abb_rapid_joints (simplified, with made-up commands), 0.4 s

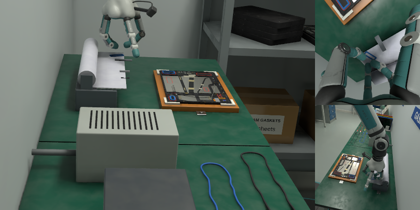R joints -6 67 75 0 38 -4, 678 71 84, 0 0 -100, 98 19 0, 17, tips 0 -19 132, 113 -36 129, 9 12 133, -8 14 135, -113 -37 129. Torso joints 866. Base. Camera 503 1506 488, 4 -93 -37, -100 -6 6
MoveAbsJ [-6.5,67.5,74.7,-0.1,37.7,-4.4], v10, fine, tool0;
g_MoveTo 16.9;
Set_thumb [0.0,-18.5,132.4];
Set_index [113.1,-36.4,129.0];
Set_middle [9.0,12.0,133.3];
Set_ring [-8.0,13.6,135.5];
Set_little [-113.0,-36.8,128.9];
Set_torso [866.1];
Set_base [0.0,0.0,0.0];

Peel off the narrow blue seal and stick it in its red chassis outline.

MoveAbsJ [-6.5,66.6,76.6,-0.1,36.6,-12.4], v20, fine, tool0;
g_MoveTo 37.3;
Set_thumb [0.0,-27.1,132.4];
Set_index [113.0,-36.2,129.5];
Set_middle [16.0,21.0,132.3];
Set_ring [-16.0,21.6,132.5];
Set_little [-113.0,-37.0,129.4];
